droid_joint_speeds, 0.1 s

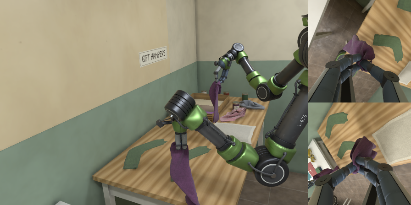R joints 40 36 97 82 -115 128, 560 -414 1152, 20 41 -89, -39 -80 -46, 0, tips 0 -14 142, 12 0 144, -12 -1 146. L joints 23 17 118 61 -113 130, 518 272 1062, 11 -21 -97, 43 -87 24, 0, tips 0 9 144, 12 -4 146, -12 -4 146. Torso joints 653. Base. Camera 163 1040 1500, 49 -82 -29, -87 -49 -8

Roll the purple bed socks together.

[0.00, 0.00, 0.00, 0.00, 0.00, 0.00, 1.00, 0.000, 0.000, 0.000, 0.000, 0.000, 0.000, 0.000, 0.000, 0.000, 0.11, 0.06, -0.05, -0.01, 0.01, 0.02, 1.00, 0.000, 0.000, 0.000, 0.000, 0.000, 0.000, 0.000, 0.000, 0.000, 0.000, 0.000, 0.000, 0.00]
